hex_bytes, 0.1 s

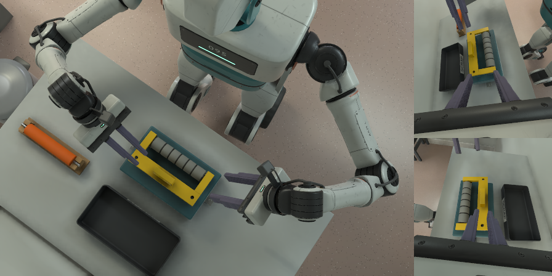R -165 1130 140, 47 77 -43, -65 -2 -76, 21. L 47 1112 58, -61 78 16, 55 28 78, 54. Base. Camera 1295, 1 99 16, 100 -1 0

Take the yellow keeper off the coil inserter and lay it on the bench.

8487F68538037FC7BFA4080080080080080080093C800800800
